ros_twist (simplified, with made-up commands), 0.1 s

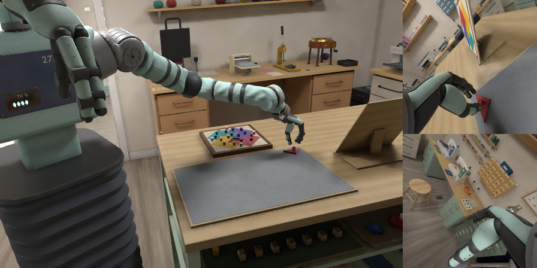R 503 -44 442, -1 0 -100, 100 0 -1, 81, tips 13 -10 103, 18 89 104, 3 90 105. L 259 735 57, 0 1 -100, -30 -95 -1, 21, tips 13 -23 104, 20 -56 106, 5 -56 106. Base. Camera 830 -135 522, -73 57 -39, 64 77 -6

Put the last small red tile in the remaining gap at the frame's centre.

right_twist: {linear: {x: 0.000, y: 0.000, z: 0.000}, angular: {x: 0.00, y: 0.00, z: 0.00}}
right_gripper: {position: 0.081}
right_thumb: {thumb_x: 0.000, thumb_y: 0.000, thumb_z: 0.000}
right_index: {index_x: 0.000, index_y: 0.000, index_z: 0.000}
right_middle: {middle_x: 0.000, middle_y: 0.000, middle_z: 0.000}
left_twist: {linear: {x: 0.001, y: -0.003, z: -0.046}, angular: {x: 0.00, y: 0.00, z: 0.00}}
left_gripper: {position: 0.021}
left_thumb: {thumb_x: 0.000, thumb_y: 0.000, thumb_z: 0.000}
left_index: {index_x: 0.000, index_y: 0.000, index_z: 0.000}
left_middle: {middle_x: 0.000, middle_y: 0.000, middle_z: 0.000}
cmd_vel: {linear: {x: 0.000, y: 0.000}, angular: {z: 0.00}}
